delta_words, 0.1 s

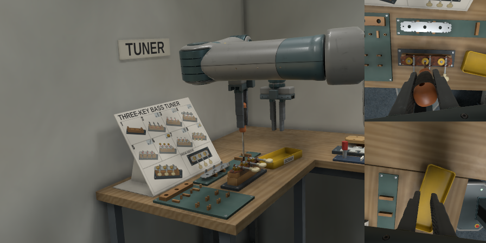R 367 348 1573, 1 100 -1, 81 -1 -59, 22. L 190 270 1330, 1 100 0, 43 0 90, 33. Base. Camera 475, -1 19 98, 100 6 0

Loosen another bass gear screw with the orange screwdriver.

R right 0 L right 1 cw 38 close 10 B500500500
